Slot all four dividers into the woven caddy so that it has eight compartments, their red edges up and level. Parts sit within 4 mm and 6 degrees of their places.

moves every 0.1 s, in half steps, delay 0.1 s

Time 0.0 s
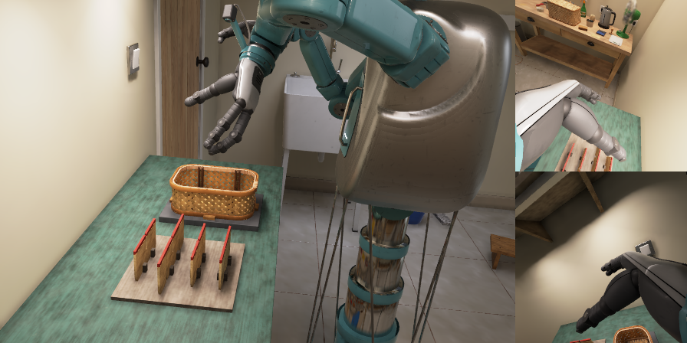C523 R497537555461530413408488537096t515488623i521606624m504606625e580584606 L484557438421561489459462583096t515512623i521394624m504394625e521500400

hold
B498504503
B494515510
B489530520
B484542528
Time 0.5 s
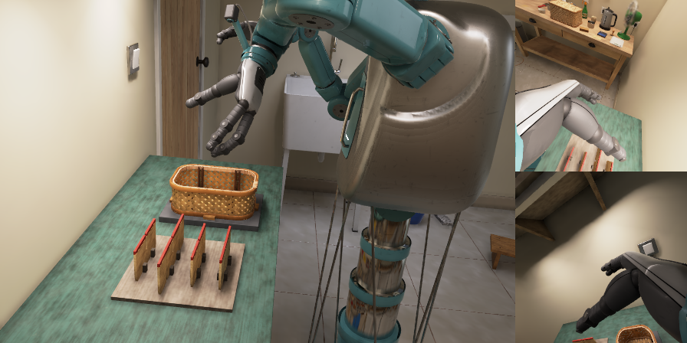C523 R496537546464530412407488534096t515488623i521606624m504606625e577584599 L487557429422561486456462582096t515512623i521394624m504394625e525500391

B480549534
B479551535
B481549533
B484542528
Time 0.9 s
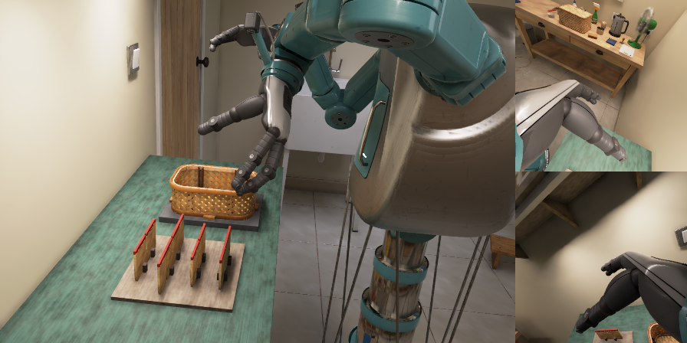C523 R496537510473530408404488524096t515488623i521606624m504606625e571584572 L499557393424561479448461576096t515512623i521394624m504394625e541500361

B488530521
B493516512
hold
hold
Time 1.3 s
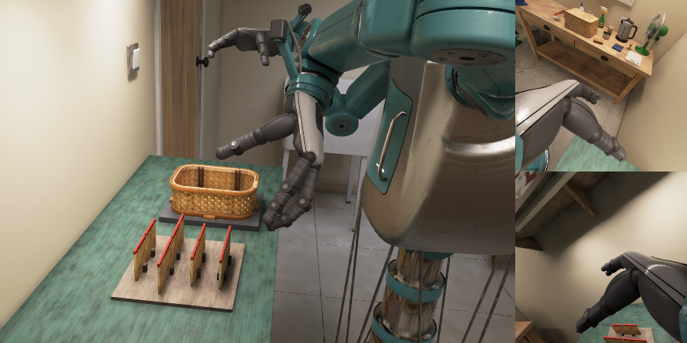C523 R497537496477530407403488520096t515488623i521606624m504606625e569584562 L505557379424561476445461574096t515512623i521394624m504394625e549500349

hold
hold
hold
hold
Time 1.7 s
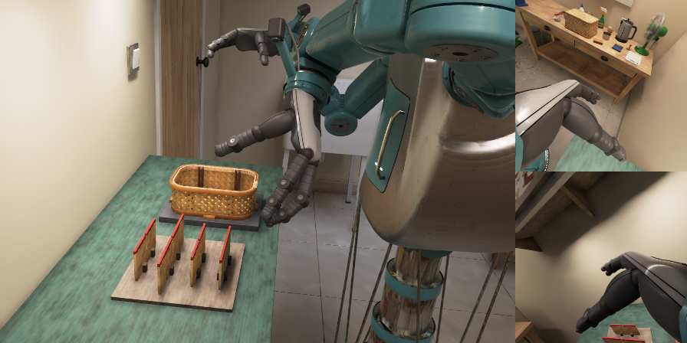C523 R497537497477530407403488520096t515488623i521606624m504606625e569584562 L505557380425561476445462574096t515512623i521394624m504394625e548500350

hold
hold
hold
R499506496502500500500t500502501i500498501m500497500
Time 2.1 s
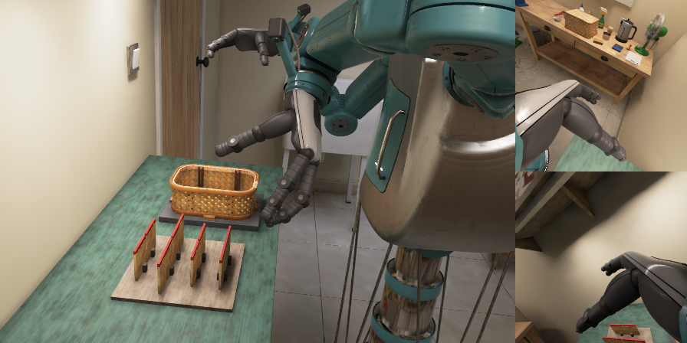C523 R497537497477530407403488520096t515488623i521606624m504606625e569584562 L505557380425561476445462574096t515512623i521394624m504394625e548500349

R497516496504500499500t500508501i500492501m500492500
R493526491506498497500t500511501i500489501m500488500
R490536485508498497500t500512500i500487500m500488500
R486550480513498496500t500512500i500489500m500488500
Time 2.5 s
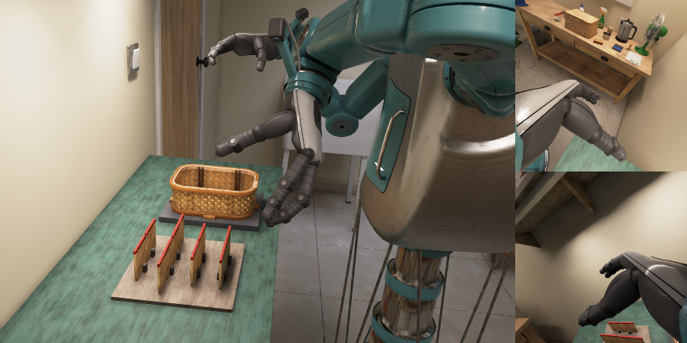C523 R495542495478534409402488519080t515499624i521594626m504595625e570585562 L505557380425561476445462574096t515512623i521394624m504394625e548500349

R483564476515498494500t500512500i500489500m500488500
R479574471517496492500t500514500i500488500m500488500
R478580469519496492500t500513500i500489500m500488500
R478582469521496493500t500511500i500488500m500488500
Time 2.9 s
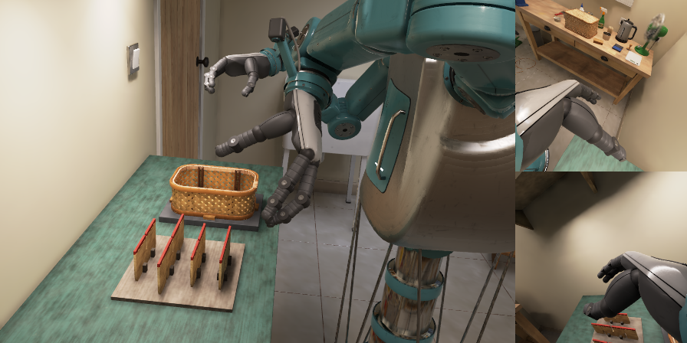C523 R491558489483547413401491515050t515515624i521579626m504580625e570586559 L505557380425561476445462574096t515512623i521394624m504394625e548500349

R478582469521496493500t500509500i500488500m500488500
R478580467519498492500t500509500i500494500m500493500
R478580467519498492500t500507500i500494500m500495500
R480580469519496492500t500503500m500496500
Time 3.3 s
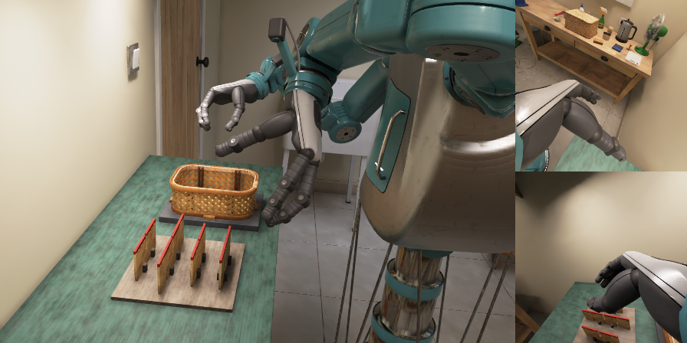C523 R487576483488560421401495511028t515525624i521569626m504569625e568588554 L505557380425561476445462574096t515512623i521394624m504394625e548500349

R479576471519496492500t500499500i500498500m500499500
R481566473517498494500t500505499i500495499m500497499
R485556476515498496500t500502500i500499500m500499500
R488546482510498497500t500503499i500498499
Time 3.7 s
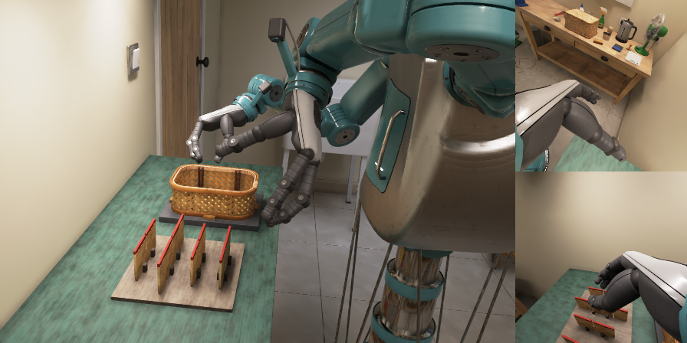C523 R483592477493570429400499508021t515528624i521564625m504566625e566588549 L505557380425561476445462574096t515512623i521394624m504394625e548500349

R492534487508500497500t500499500i500502500
R495524491506500497500
R495514493
R496508498502500500500
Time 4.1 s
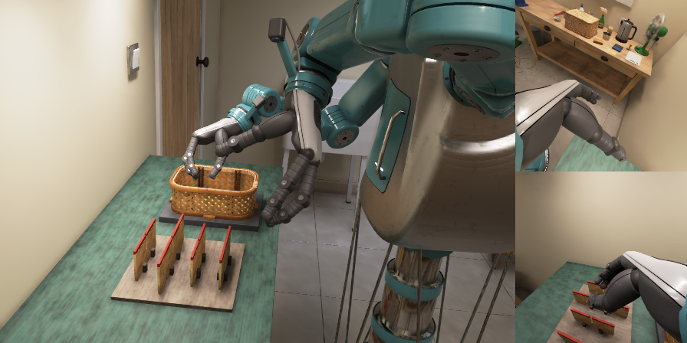C523 R482597475495573432400500508023t515528624i521566625m504566625e564588547 L505557380425561476445462574096t515512623i521394624m504394625e548500349

hold
hold
hold
R500504500 L500504500e499516496
R500516500e503522492 L500516500e495550489
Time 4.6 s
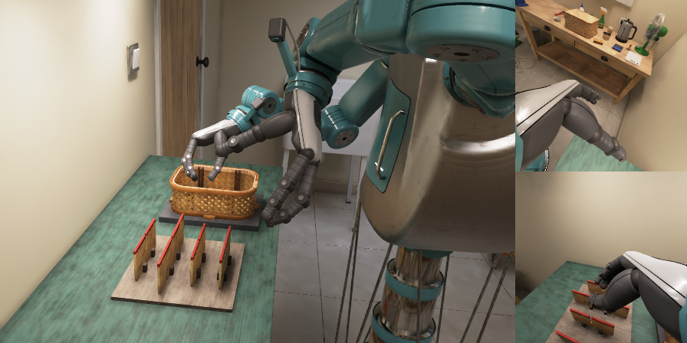C523 R481598475494573432400500508023t515528624i521566625m504566625e564588546 L505557380425561476445462574096t515512623i521394624m504394625e548502349

R500534500e506542485 L498534500e491574489
R500548500500500498500e506552483 L498548500e491568493
R500556500e508554485 L498554500e492554499
R500548500e505552489 L500548500500500500500e494542499
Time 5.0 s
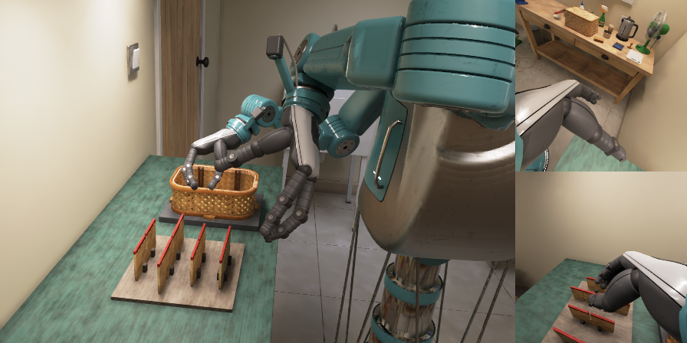C523 R482606475495573432400501508023t515528624i521566625m504566625e566599543 L504566380425561476445462574096t515512623i521394624m504394625e546515348

R500540500e501550490 L500542500e496540500
R500540500e501550490 L500542500e494540499
R500542500e501550492 L500540500e494540499
R500538500e501550490 L498538500e494538499
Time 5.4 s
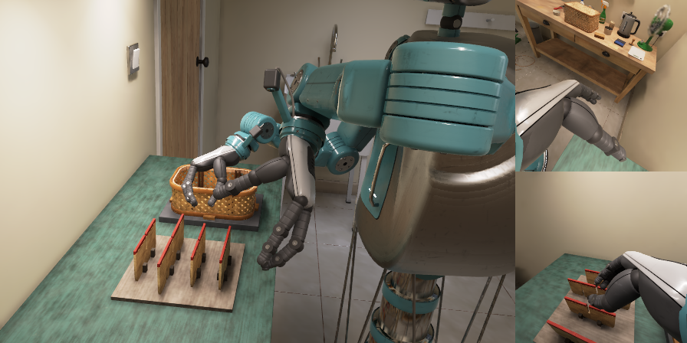C523 R481616475495573432400501508023t515528624i521566625m504566625e566609541 L504575380425561476445462574096t515512623i521394624m504394625e545524347

R500526500e497548490 L496532500500500498500e494536499
Re499528490 L498516500e496522500
hold
hold
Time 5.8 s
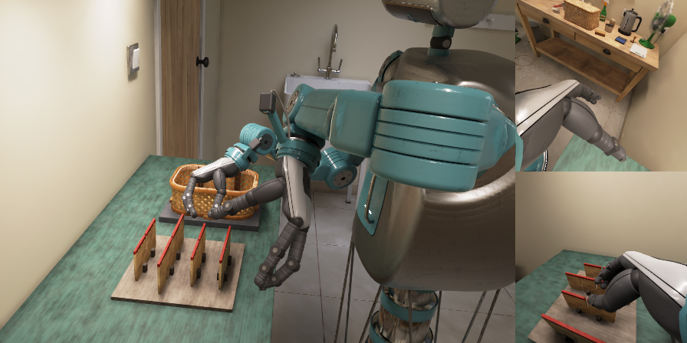C523 R481620475495573432400500508023t515528624i521566625m504566625e566616539 L504580380425562476445462574096t515512623i521394624m504394625e545529347

hold
hold
R498508500
R500516498e500500514
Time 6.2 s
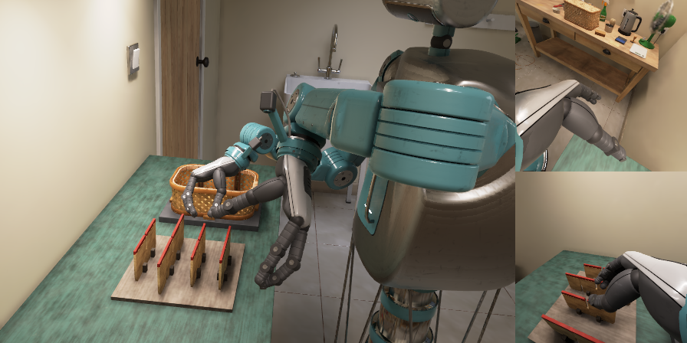C523 R481620475495573432400500508023t515528624i521566625m504566625e566616539 L504580380425562476445462574096t515512623i521394624m504394625e545529347

R498528498500500502500e501498522
R496538500e506500517
R497546496
R499546492t500502500i500498500m500497500
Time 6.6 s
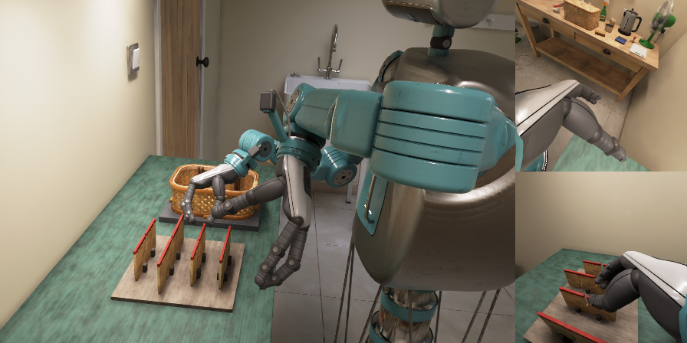C523 R481627475494573432400500508023t515528624i521566625m504566625e567616542 L504580380425562476445462574096t515512623i521394624m504394625e545529347

R499542490t500504500i500496500m500495500e504500502
R499536492m500495500e497496512
R499526494t500503500i500496500m500495500e497496510
R499516496t500503500i500496500m500495500
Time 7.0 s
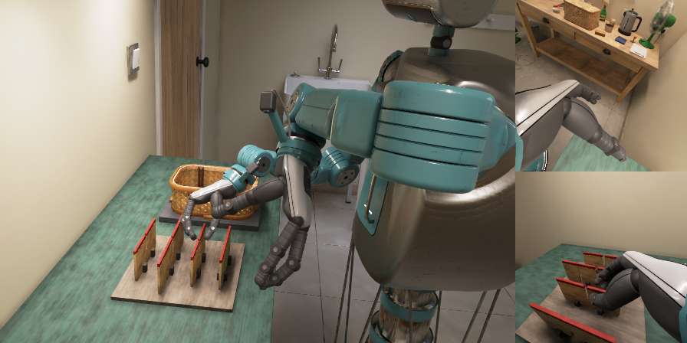C523 R481635473494573432400500508015t515531624i521562625m504561625e568615543 L504580380425562476445462574096t515512623i521394624m504394625e545529347

Rt500503500i500496500m500495499
Rt500503500i500496500m500494499
R500500500t500503500i500495500m500495500
Rt500503500i500495500m500496500
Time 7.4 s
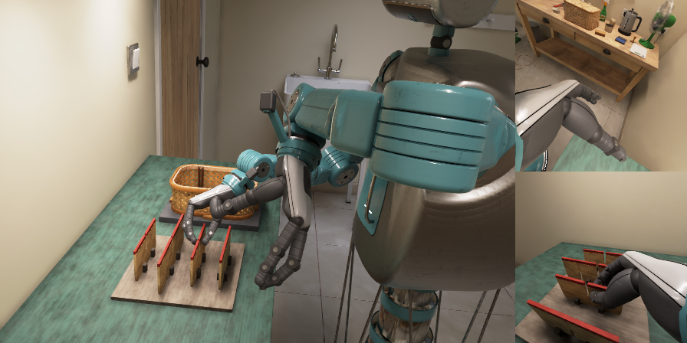C523 R480637472494573432400500508006t516534624i521557625m504554625e568615543 L504580380425562476445462574096t515512623i521394624m504394625e545529347

Rt500504500i500495500m500497500
Rt499500500i500497500m500499500
Rt500504499i500498499m500498499
Rt501510497i499495497m500497498
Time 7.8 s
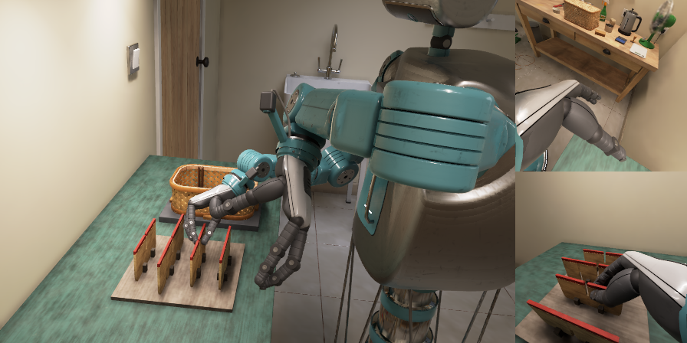C523 R480636472494573432400500508003t515535625i521553626m504553626e568615543 L504580380425562476445462574096t515512623i521394624m504394625e545529347

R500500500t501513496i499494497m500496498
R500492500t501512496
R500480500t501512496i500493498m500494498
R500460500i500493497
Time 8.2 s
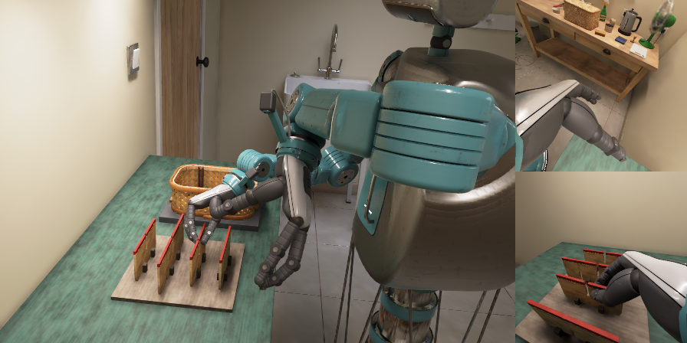C523 R481635472494573432400500508001t515537624i520553625m504553625e567615543 L504580380425562476445462574096t515512623i521394624m504394625e545529347

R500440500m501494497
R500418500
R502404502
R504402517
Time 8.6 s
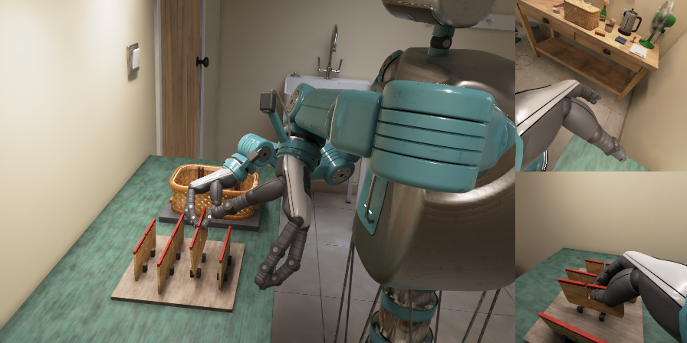C523 R481621472494573432400499508000t516537624i521552625m504552625e562613544 L504580380425562476445462574096t515512623i521394624m504394625e545529347

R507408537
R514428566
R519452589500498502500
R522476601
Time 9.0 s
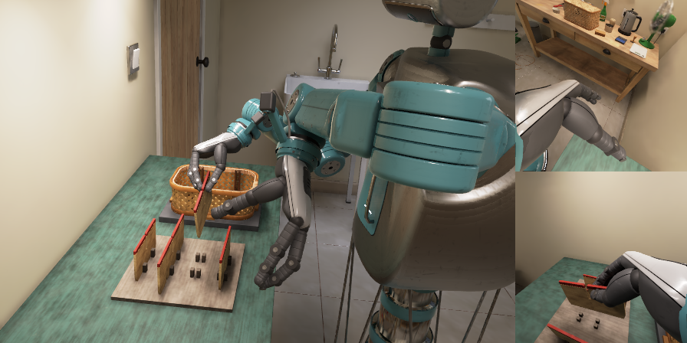C523 R483604483494573432400499508000t516537624i521552625m504551625e560609553 L504580380425562476445462574096t515512623i521394624m504394625e545529347

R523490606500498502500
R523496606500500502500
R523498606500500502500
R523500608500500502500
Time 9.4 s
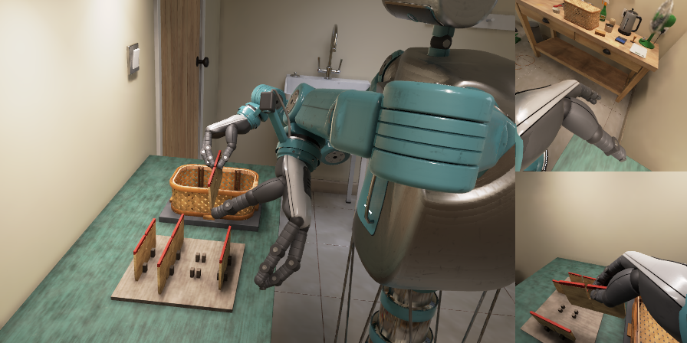C523 R488601506493573432400497508000t516537624i521552625m504551625e571606569 L504580380425562476445462574096t515512623i521394624m504394625e545529347

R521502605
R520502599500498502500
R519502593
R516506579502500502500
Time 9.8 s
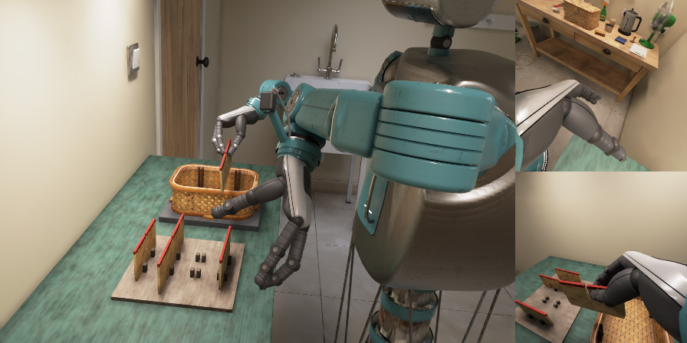C523 R492601528492573432400496507000t516537624i521552625m504551625e584600581 L504580380425562476445462574096t515512623i521394624m504394625e545529347

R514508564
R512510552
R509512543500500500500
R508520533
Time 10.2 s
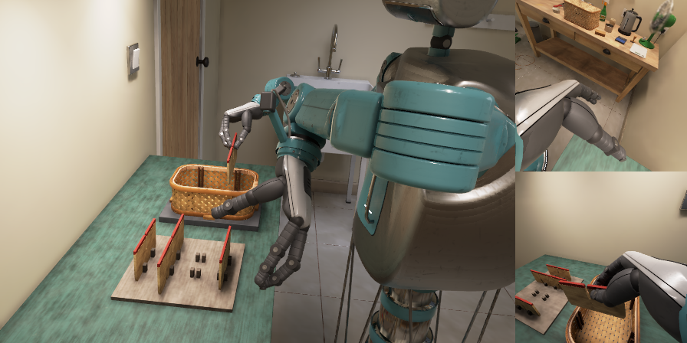C523 R495603541491573432400495507000t516537624i521552625m504551625e590597584 L504580380425562476445462574096t515512623i521394624m504394625e545529347

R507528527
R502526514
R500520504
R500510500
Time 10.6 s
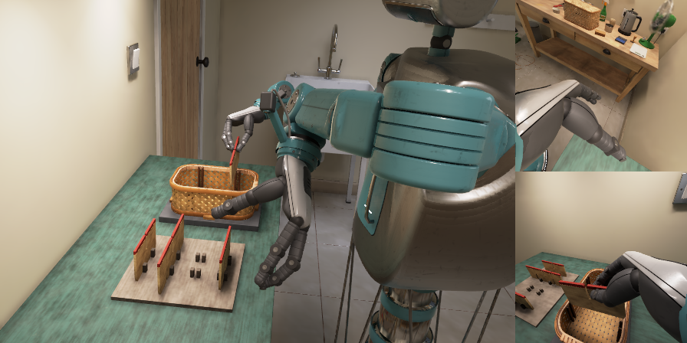C523 R496608546491573432400494507000t516537624i521552625m504551625e593598584 L504580380425562476445462574096t515512623i521394624m504394625e545529347

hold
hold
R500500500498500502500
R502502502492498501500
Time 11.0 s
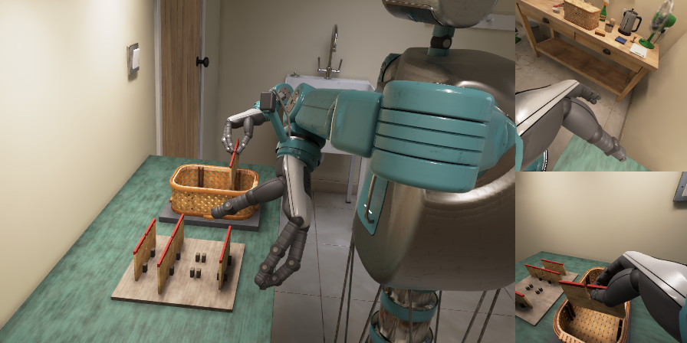C523 R496609546491573432400494507000t516537624i521552625m504551625e593598584 L504580380425562476445462574096t515512623i521394624m504394625e545529347

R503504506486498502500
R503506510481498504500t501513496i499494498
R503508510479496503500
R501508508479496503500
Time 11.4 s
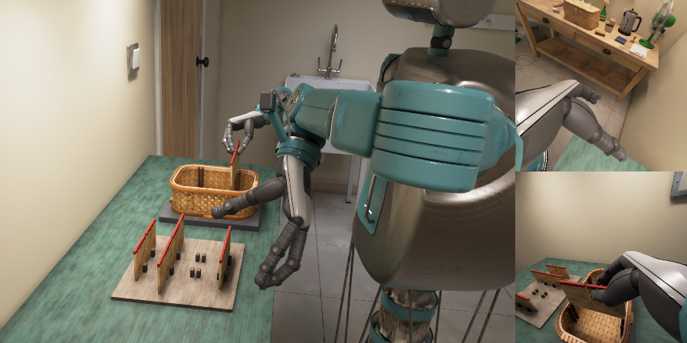C523 R497610547491563423400493505000t516537624i521553625m504551625e594601581 L504580380425562476445462574096t515512623i521394624m504394625e545529347

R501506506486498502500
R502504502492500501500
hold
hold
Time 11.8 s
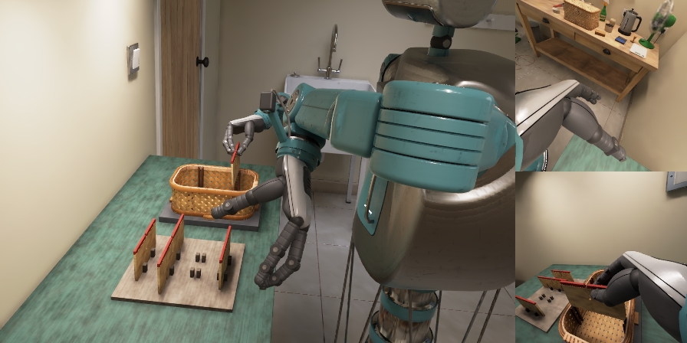C523 R497610548491557418400492505000t516537624i520553625m504551625e595602579 L504580380425562476445462574096t515512623i521394624m504394625e545529347

R500502500500498502500
R502506500497498506500
R502510500497498506500
R502516500497500506500
